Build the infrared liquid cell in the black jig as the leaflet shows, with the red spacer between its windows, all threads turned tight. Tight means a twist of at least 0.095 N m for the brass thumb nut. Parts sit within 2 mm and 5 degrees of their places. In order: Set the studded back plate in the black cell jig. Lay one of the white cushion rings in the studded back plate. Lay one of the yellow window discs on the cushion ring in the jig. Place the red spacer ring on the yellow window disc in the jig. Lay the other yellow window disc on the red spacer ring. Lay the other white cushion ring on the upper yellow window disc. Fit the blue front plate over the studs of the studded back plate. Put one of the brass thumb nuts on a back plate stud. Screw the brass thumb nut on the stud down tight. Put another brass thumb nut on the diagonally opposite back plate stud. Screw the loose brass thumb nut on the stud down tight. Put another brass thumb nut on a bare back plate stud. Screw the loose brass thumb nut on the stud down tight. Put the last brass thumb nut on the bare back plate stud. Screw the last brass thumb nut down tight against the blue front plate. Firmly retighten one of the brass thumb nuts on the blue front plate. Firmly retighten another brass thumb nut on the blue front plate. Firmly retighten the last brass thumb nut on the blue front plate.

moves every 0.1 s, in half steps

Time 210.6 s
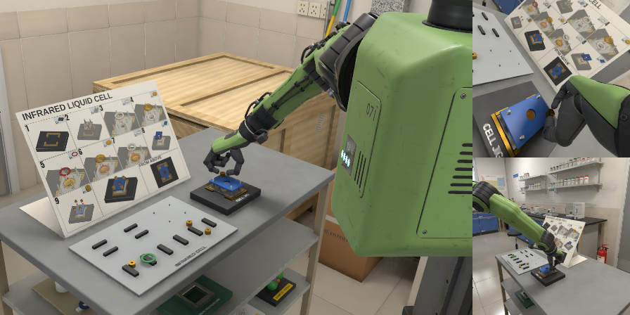C525 R503649546499600504402498518008t518530607i518564608m506544574r490540566e554555495

Rt500499500
R500504500502500502500
R500508500504498503500
hold
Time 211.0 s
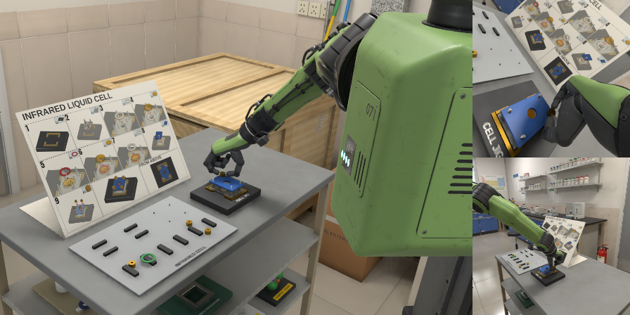C525 R503650546497600506402496517009t518530607i518564608m506544574r490540566e555556494

hold
hold
Rt500505500i500495500
hold
Ri501495500
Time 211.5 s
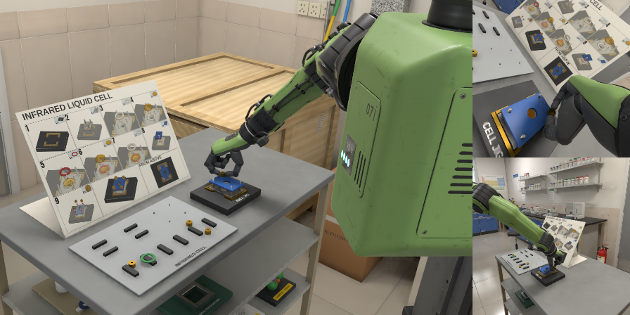C525 R503650546497600506402496517004t518533607i518560609m506544574r490540566e555556494

Rt500501500i500499500
Rt500503497i501494496m500500499r500500499
Rt501510494i502488493m500500497r500500497
Rt502515491i503484490
Rm500500497r500500497
Rt502516491i503484491m500500497r500500497
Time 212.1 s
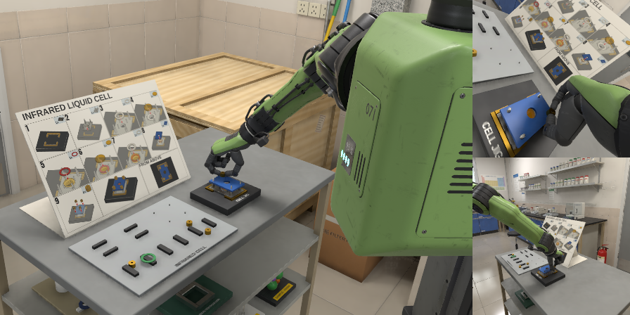C525 R503650547497600506402496517002t518534606i520559608m506544571r490540563e555556494

R500500498500500500500m500500497
Rm500500497r500500497
Rm500500497r500500497
hold
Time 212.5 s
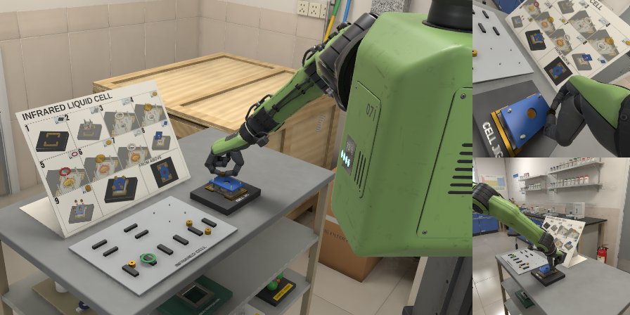C525 R503650546497600506402496517002t517535606i518559608m506544567r490540559e555556494

Rm500500497r500501498
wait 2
Rm500501498r500501499
hold
R500500500496508499500
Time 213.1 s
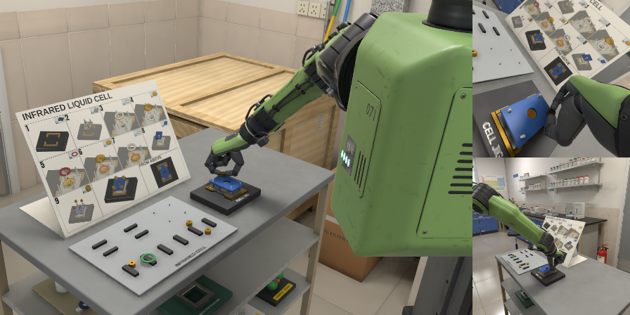C525 R503650546497600506402496517002t517535606i518559608m506545563r490542557e555556494

R500500500490520496500r499501499
R500500500489530494500
R500500500489534494500
R500500500489534494500
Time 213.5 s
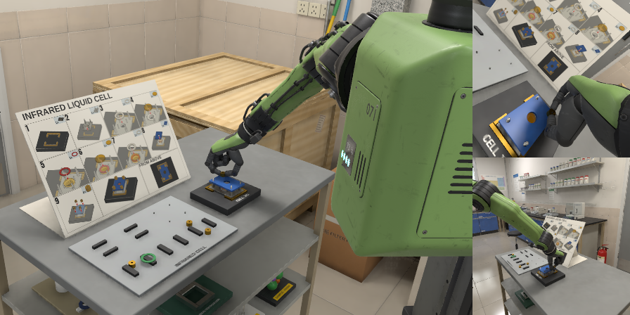C525 R503650546501600499406501535003t515534606i519559608m506545563r489543556e553553495

R500500500491532492500
R500500500493532493500
R500500500495534493500
R502500498495534493500t507516490
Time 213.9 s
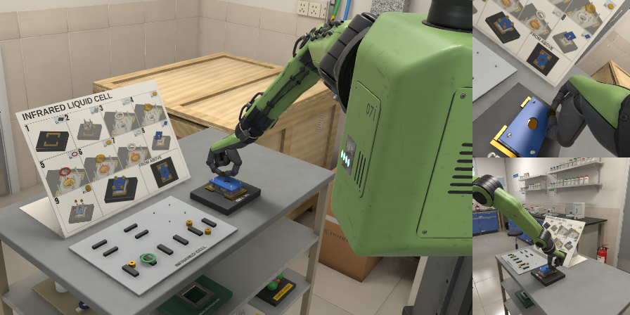C525 R503651546504600493418508557002t514534606i519558607m506545563r489543556e550548496

R500500498495532495500t506512493i502489494
R500500498492532501500t507513493i502488494
R502500498489534506500t507515491i502487493
R500500498489528506500t506517490i502485492
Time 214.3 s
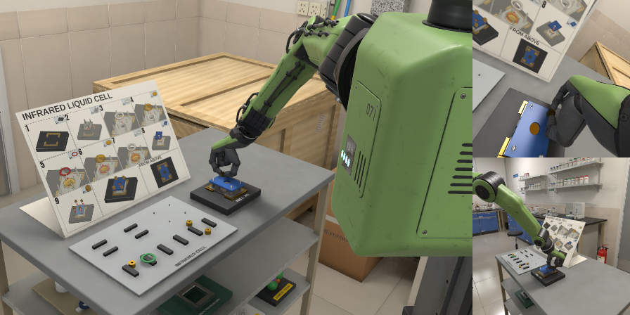C525 R503651546501599486434511574003t516534607i519558608m506545563r489543556e547545497

R500500498493514503500i502485491
R499500496t505517490
hold
hold
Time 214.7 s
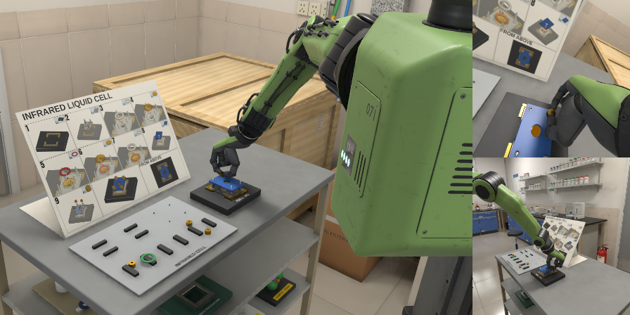C525 R503651546498599484438512578003t516534607i519558608m506545563r489543556e547545497

hold
Rt503509495i501492496
Rt499500500i500499500
Rt500498500i500501500
Rt500497500i500503500
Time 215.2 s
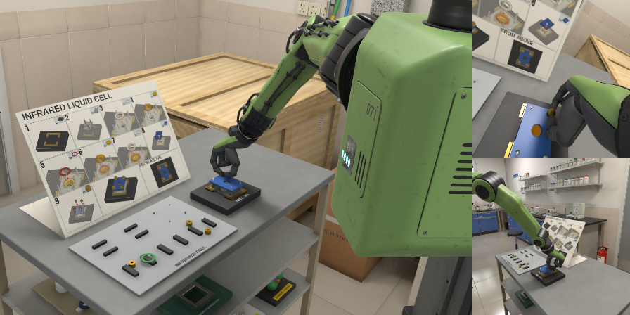C525 R503651546498599483438512578005t515532607i519559608m506545563r489543556e547545497

Rt501496501i500503500
Rt501497500i500503500
Rt501499499
Ri500502500
Rt500501500i500501500
Rm500499502r500499502
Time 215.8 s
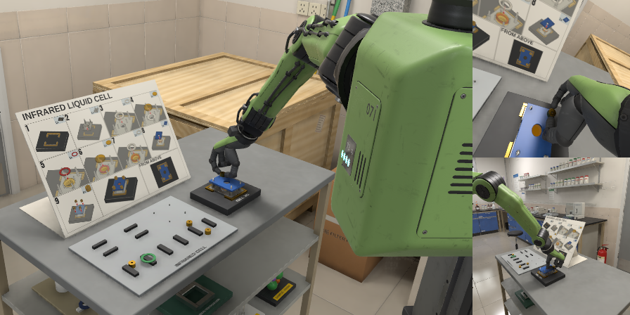C525 R503651546498599483438512578009t516530606i519563607m506545563r489543556e547545497

Rt500501500i499500500m500499506r500499505
Rt501500500m500500507r501497506
Ri499501500m500500506r501498506
Rt501500500m500500506r501499505
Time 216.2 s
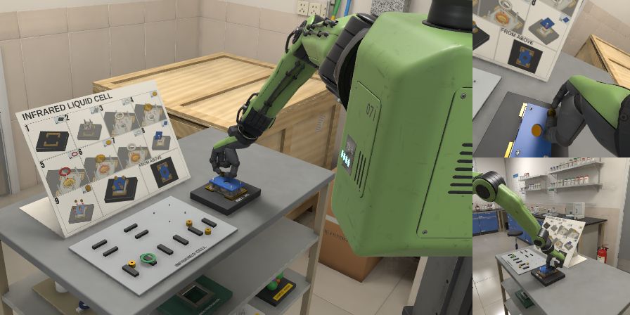C525 R503651546498599483438512578009t517530607i518563607m506544570r490540563e547545497

hold
R500500500502492500500r500500502
R500500500504480499500
R500498500508470499500m500500501
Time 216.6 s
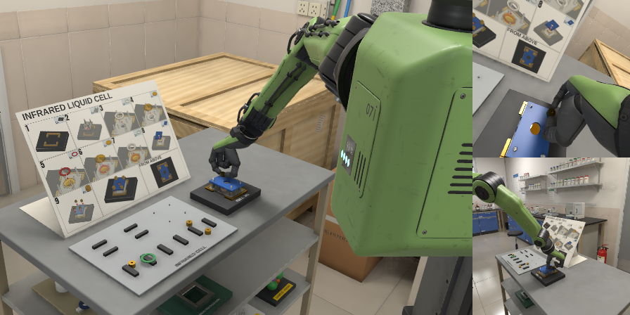C525 R503651546500599486431511572009t517530607i518564608m506544573r490540565e548546497

R498498500508466499500
R498500498508466499500
R498500498510466500500
R498500500510466500500
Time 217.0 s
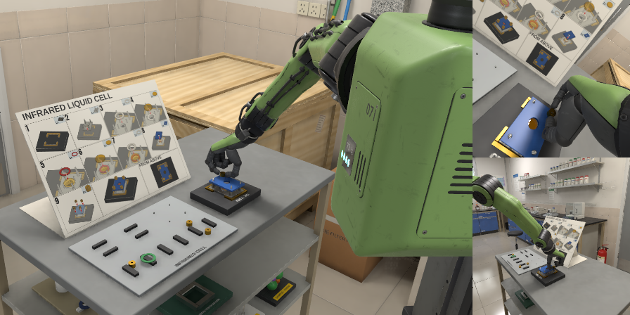C525 R503651546504600493415507553009t517530607i518564608m506544574r490540565e551549496

R500498500510468502500
R500498500509468506500
R500500498509468506500
R500500498509468506500
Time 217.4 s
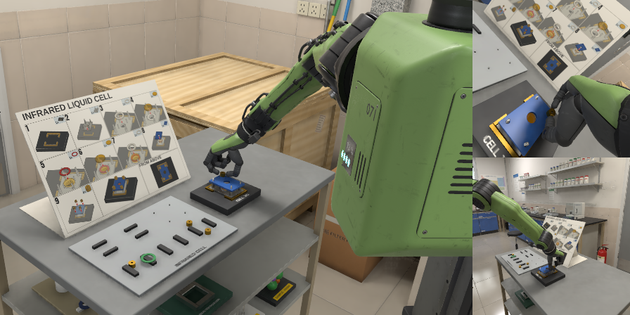C525 R503650546502600501405501531009t517530607i518564608m506544574r490540565e553553495

R500500498511468508500
R500500500509474508500
hold
hold
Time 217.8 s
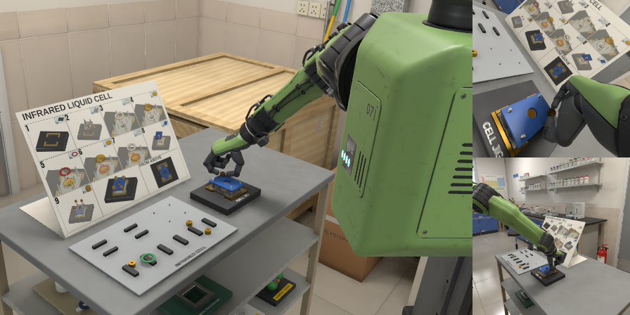C525 R503650546497600506402496517009t517530607i518564608m506544574r490540565e555556494

hold
Rt500505500i500495500
hold
Ri500495500
Rt500498500
Rt501503497i501494497m500500499r500501499
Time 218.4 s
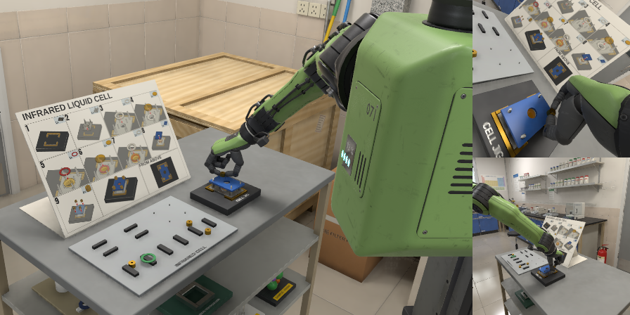C525 R503650546497600506402496517004t517533607i518560608m506544574r490540565e555556494

Rt501510494i502489494m500500497r500500497
Rt502516491i503485491
Rt502514492m500500497r500500497
Rt502516492i503484491m500500497r500500497
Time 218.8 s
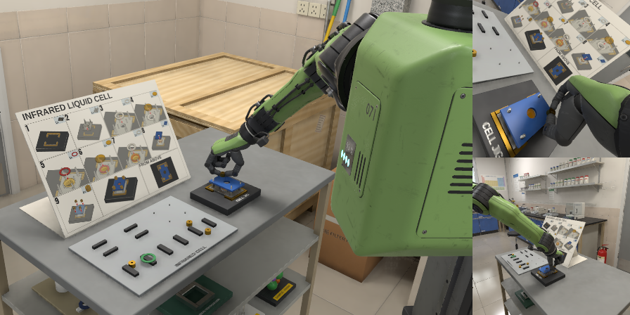C525 R503650546497600506402496517002t518534606i520559608m506544571r490540562e555556494

Rm500500497
Rm500500497r500500497
Rm500500497
Ri503484490m500500497r500501497
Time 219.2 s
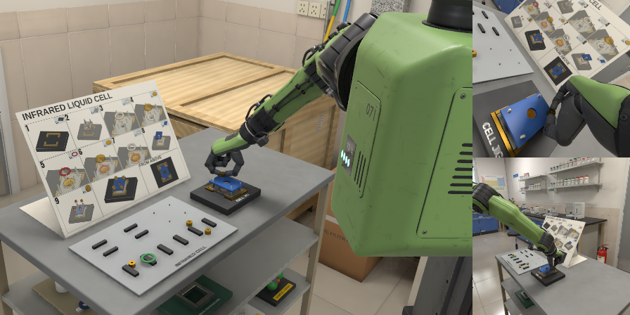C525 R503650546497600506402496517002t518535606i519559608m506544567r490540559e555556494

hold
Rm500500497
R500500500m500501498r500501499
hold
hold
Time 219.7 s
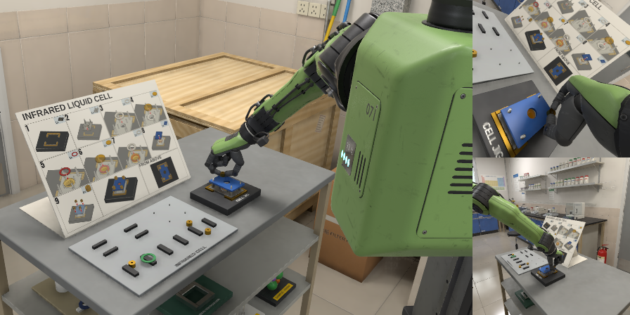C525 R503650546497600505402496517002t517535606i518559608m506545563r490542557e555556494

R500500500498508498500m500501499r499501499
R500500500492520497500
R500500500489530496500
R500500500487532494500
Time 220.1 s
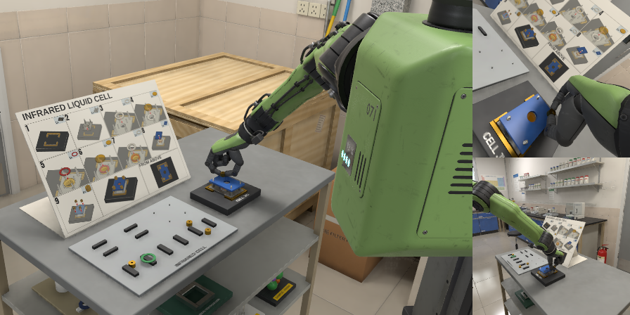C525 R503650546500600499405500532003t516534607i518559608m506545563r489543556e554554495

R500500500489534492500
R500500500491534492500
R500500500493534493500
R502500500495532493500
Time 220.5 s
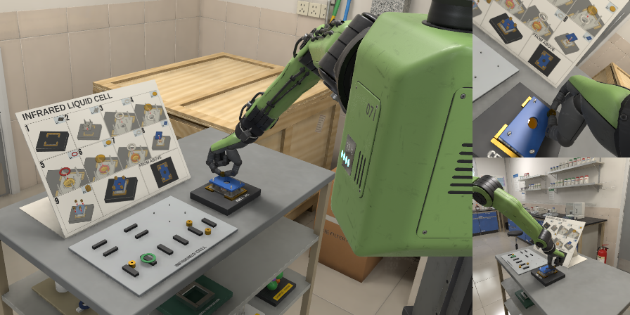C525 R503650546504600493416507554003t514534607i518558607m506545563r489543556e551549496

R502500500495532493500
R500500498495534495500t506516490i503485491
R500500498492534501500t506515491i503487492r500501500
R500500498489534506500t507516491i503486492
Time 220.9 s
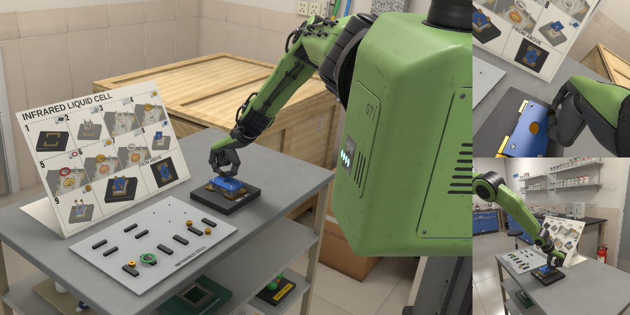C525 R503651546502599487432511572002t514534607i518558607m506545563r489543556e547545497

R500500498488526508500t507517490
hold
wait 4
Rt503509495i501492496
Rt500500499i500499500
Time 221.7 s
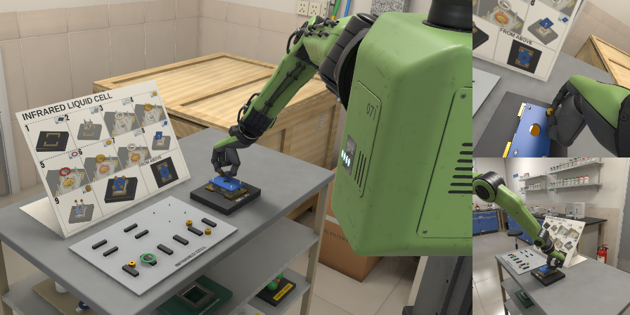C525 R504651546498599483438512577002t515534607i518558607m506545563r489544556e548545497

Rt500498500i500501500
Rt500497501i499503500
Rt500496500i499504500
Ri500503500
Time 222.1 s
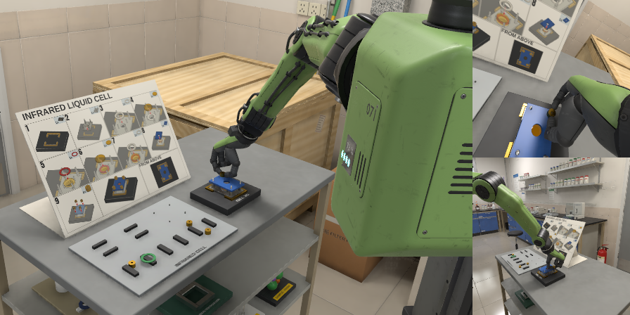C525 R503651546498599483438512577008t515530607i518561607m506545563r489544556e547545497

R500500500i500502500m500500501
Rt502500500i500501500m500499505r500498504
Rm500499506r501497506
Rt502501500m500500506r501498507
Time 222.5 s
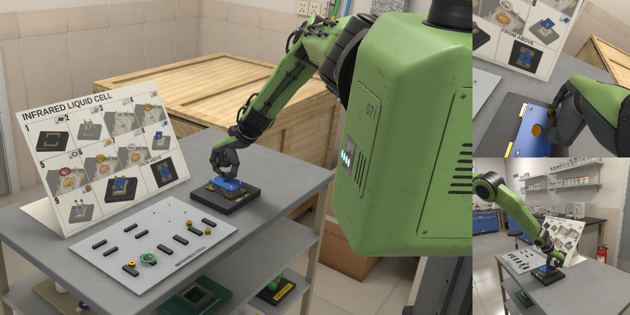C525 R503651546498599483438512577009t516530607i518563607m506544568r490541560e547545497

Ri500501500m500500506r500499506
R500500500500502500500m500499505r500499504
Rt501500500m500500502r500499503
Rm500500502
hold
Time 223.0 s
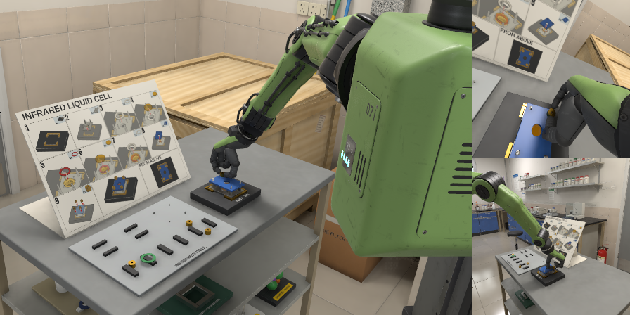C525 R503651546498599483438512578009t517530607i518564608m506544573r490540566e547545497

R500500500502492498500
R500500500507478497500
R498500500509468497500
R498498498509466497500
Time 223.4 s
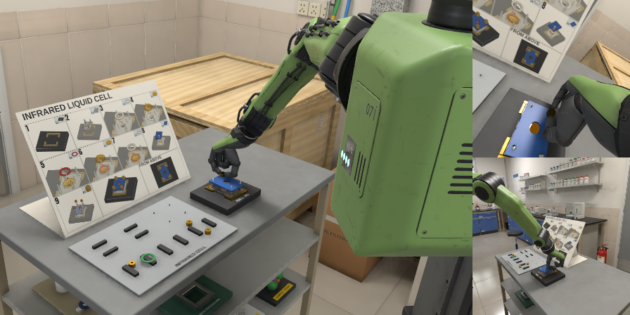C525 R503651546502599487428510569009t517530607i518564608m506544574r490540566e548546497

R500500498509466497500
R498500498511466498500
R498500498511466498500
R500500500511466498500
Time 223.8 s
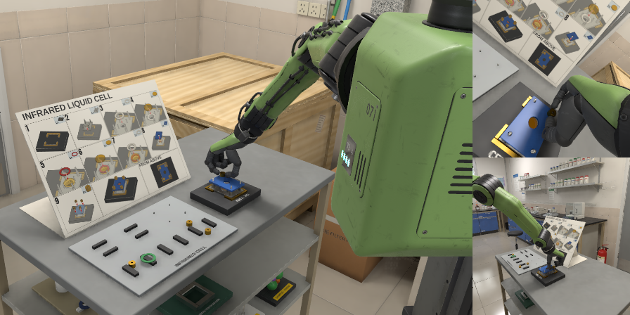C525 R503651546506600495414507550009t517530607i518564608m506544574r490540566e550549496

R500500500512466500500
R498498498512466500500
R498498498512466500500
R500500498512466500500
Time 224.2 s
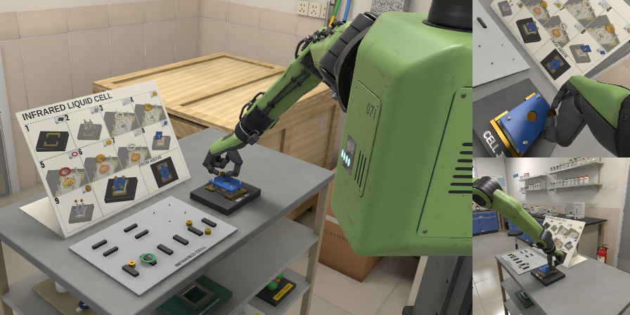C525 R503650546506600506404505527009t517530607i518564608m506544574r490540566e552551496

R500500498512466502500
R500498500512468502500
R500500500514468502500
R498500498514468502500
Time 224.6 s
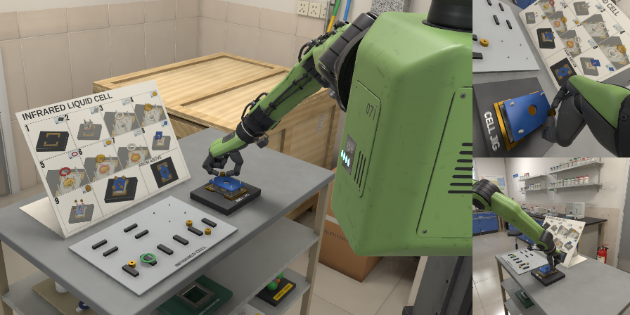C525 R503650547502599516400502503009t517530607i518564608m506544574r490540566e553553495

R498500498514468502500
R500500498514468502500
R502500498515468505500i499499500
R500500498515468505500
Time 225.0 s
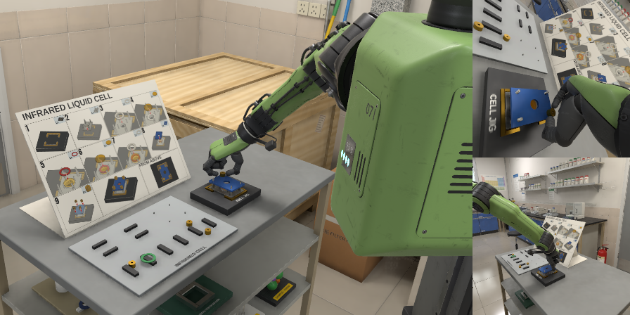C525 R502650547495596527402500480009t518530606i517565608m506544574r490540566e554556494

R500500498511474504500
Rt500499500i500498499
hold
R500500498500500500500
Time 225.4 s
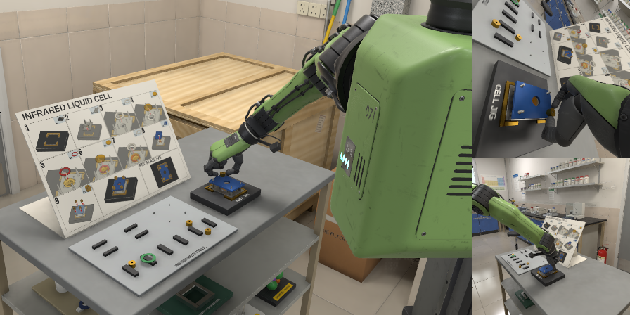C525 R502650547490595531405500469010t518530606i517565608m506544574r490540566e555557494

hold
Ri500497498
Rt500504500i500499499
hold
Rt500504500
Rt500498500
Rt501504498i502492497m500499499r500501499
Rt502510495i503486493m500500497r500500497
Rt502515492i504482490
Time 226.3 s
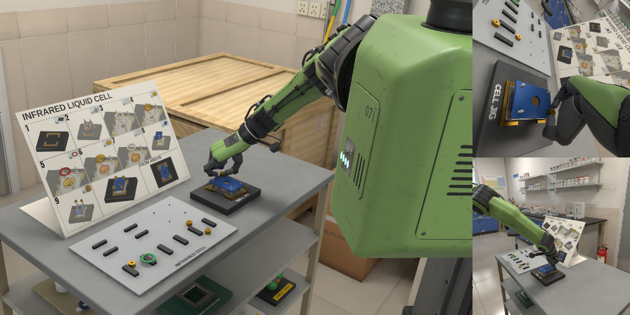C525 R502650547490595531405500469006t518533606i518565608m506544573r490540565e555557494

R503498496m500500497r500500497
Rt501515493m500500497r500500497
R501496496500500500500i499483490m500500497r500500497
R503496494m500500497r500500497
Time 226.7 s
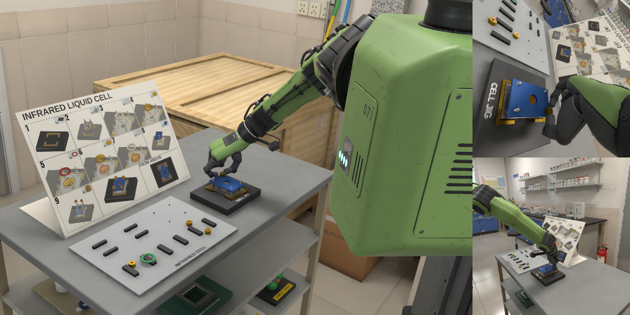C525 R501650548490595531405500470005t518534606i523564609m506544569r490540561e554557494

Rt501515492i498482490m500500497r500501497
Rm500500497r500501497
Ri500482489m500500497
Rm500500497r500501498
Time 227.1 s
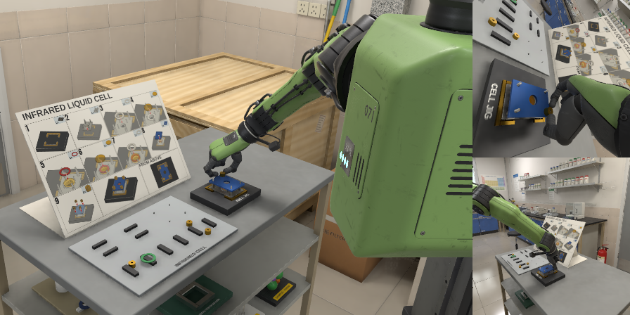C525 R501650548490594531405500469004t518535606i523564609m506544565r490541557e554557494

Rt502515491m500501498
Rr500501499
Rm500501499r500501499
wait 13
Rt502515491
hold
hold
hold
R500498498500500500500
hold
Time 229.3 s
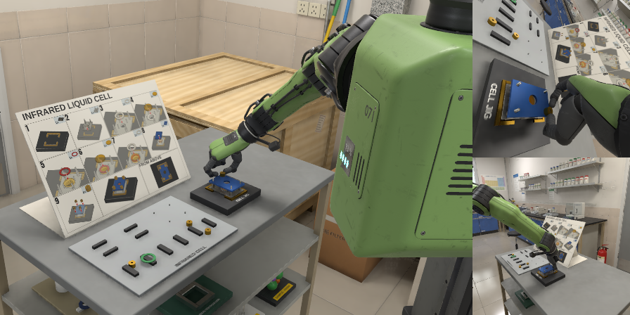C525 R501650548490594531405500470005t518535606i523564609m506545563r490543555e554557494

hold
hold
R500498498500500500500
Rt502515491
hold
hold
Rt503515491
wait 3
Rt503514492
Rt501507496i498490494
Rt500499500i500501500
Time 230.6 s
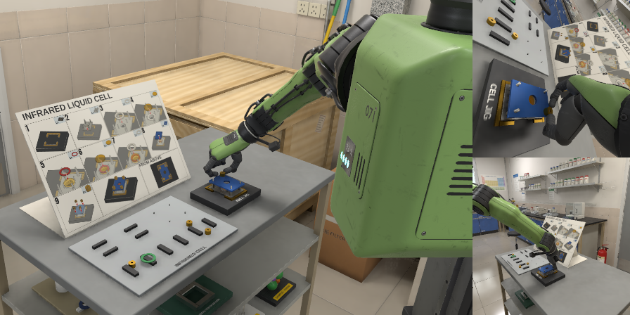C525 R501649548490594532405499470004t518535606i522562609m506545563r490543555e554557494

Rt500498500i500502500
hold
Ri501502500
Ri500501500m500500501r500500501
Ri499500500m500499502r500499502
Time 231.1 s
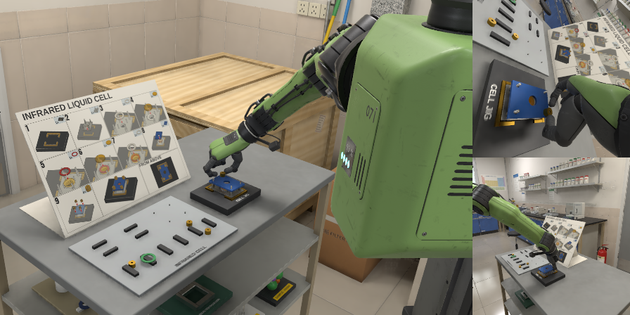C525 R501649548490594531405499470009t518532606i523566609m506545563r490543556e554557494

R500500500
Rt500499500
R500498498498502502500t500498501i500502500
R503496496493502503500t500498500
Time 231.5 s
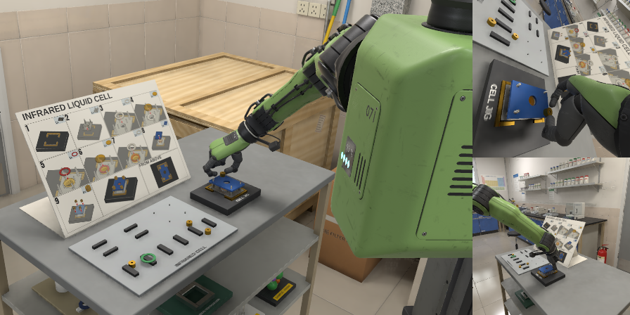C525 R501649548489595531405499470009t518531606i522566610m506544564r490542557e554557494

R505494497491504503500
R503492496489504502500i499500499m500500503r500499503
R503494496489504504500t500499500i498499499m500500506r500499505
R503496496489506506500i497499499m500499507r500499506
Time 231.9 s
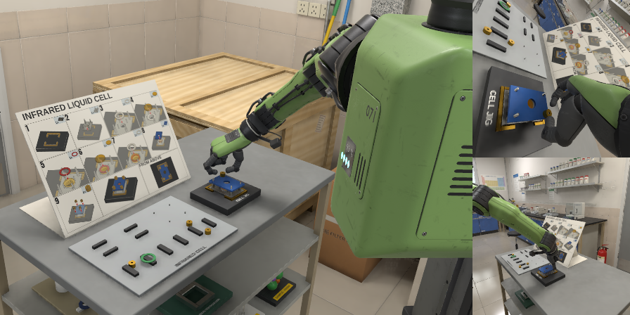C525 R502648547488596524404495473011t518530606i521567609m506544567r490541560e554558494

R503500496491506505500t499499500i497499499m500500506r500499505
Rm500500504r500500504
Ri498499499r500500502
R500498500r500500501
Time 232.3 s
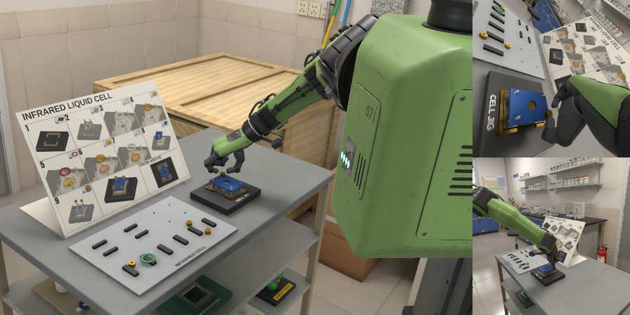C525 R502648546486597521403492476011t517529606i518566607m506544574r490540566e555559494

Rt500501500i499499500m500500501
R500502500502500498500i500499500
R500506500503502496500t501504499i501496499m500500498r500500498
R500508500503504494500t500501500i500499500m499500500r500500501
R500508498503504492500t500503499i500497499m500500499r500500499
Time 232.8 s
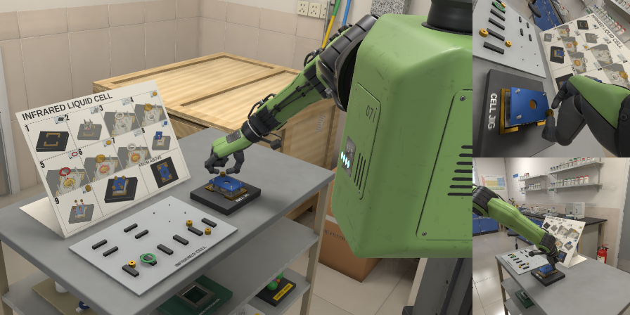C525 R502649547489597523403494477007t518531606i518563607m506544573r490540565e555558494

R500506498503504494500t500498501i500501501m500500501r500500501
R500504500
Rm500500501
Rt500499500
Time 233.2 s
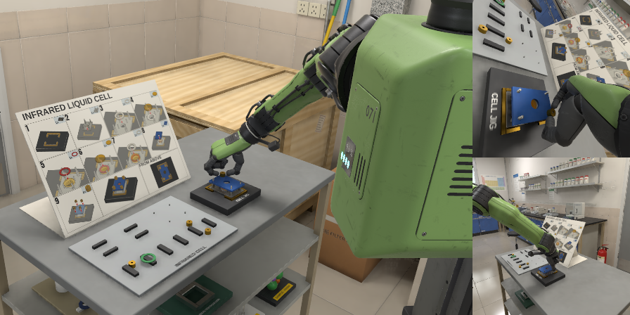C525 R502650547492597524402497479009t518530607i518564608m506543574r490540566e555558494

Rt500501500i500499500
Rt500505500i500495500
hold
Ri500495500
Rt500497500i500499500
Rt500504497i501494497m500500499r500500499
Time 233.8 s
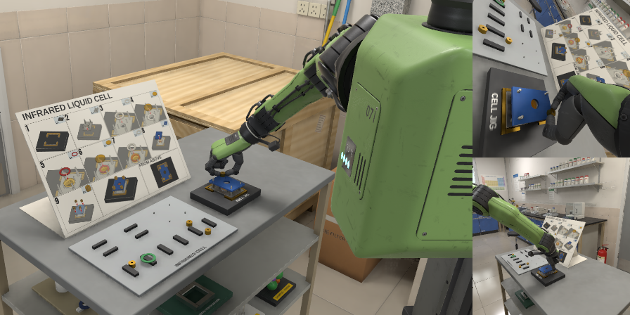C525 R502650546492597524402497479004t518533607i518560608m506543574r490540566e555558494

Rt501511494i502488493m500500497r500500497
Rt502516491i504484490
Rt502514492i503486491m500500497r500500497
Rt502515492i504484491m500500497r500500497
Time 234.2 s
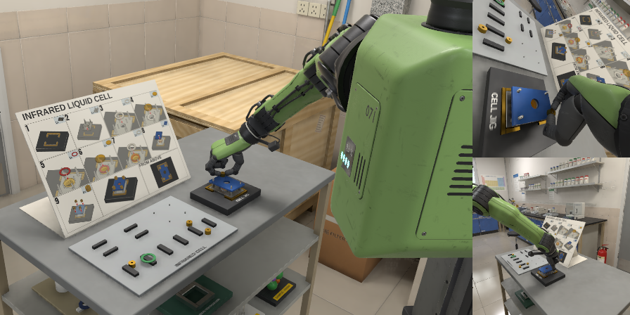C525 R502650547492597524402497479002t518534606i518559607m506543570r490540562e555558494

Rm500500497
Rm500500497r500500497
Rm500500497r500501497
hold
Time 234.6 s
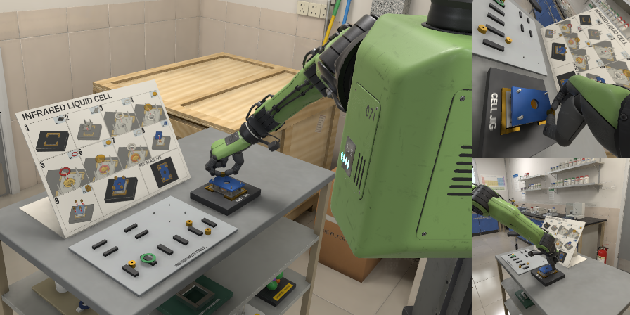C525 R502650547492597524402497479002t518534606i518559608m506544567r490541558e555558494

Rm500500497r500501498
R500500500496506497500
R500500500490518496500m500501498r500501498
R500500500486526498500
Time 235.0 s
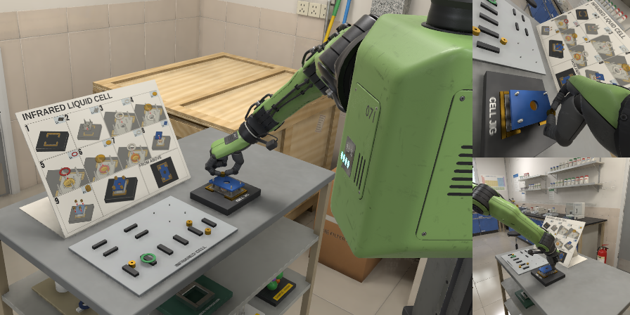C525 R503650546495598520401498488002t517534606i518559608m506544564r490542556e554557494

R500500500484530499500
R500500500484530499500
R502500500484530499500
R502500500484530501500
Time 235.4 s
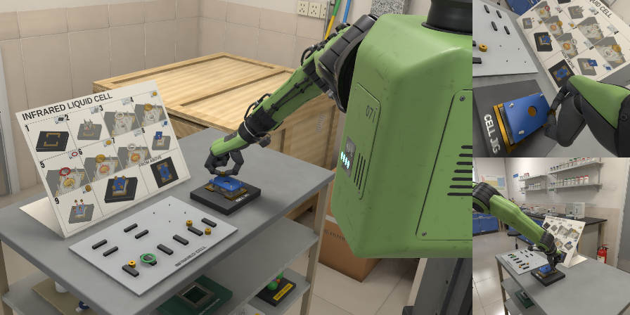C525 R503650546499600509401498510002t516534606i518558608m506544564r490542556e554556495

R502500500484530501500
R502500500483528503500
R502500500483528503500
R502502500483528505500
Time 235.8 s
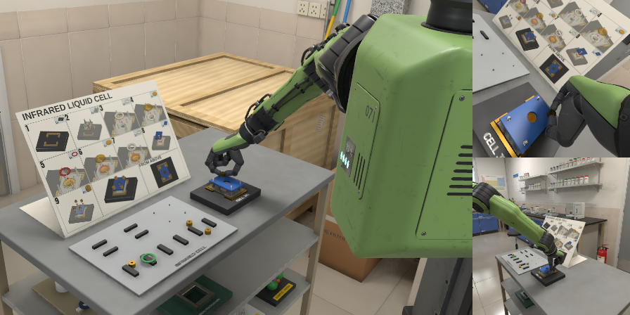C525 R503650546497600497405498530002t514534606i518558608m506544564r490542556e554556495

R502502498483528505500t506516490m500501499r500501500
R502502498487522504500
hold
hold
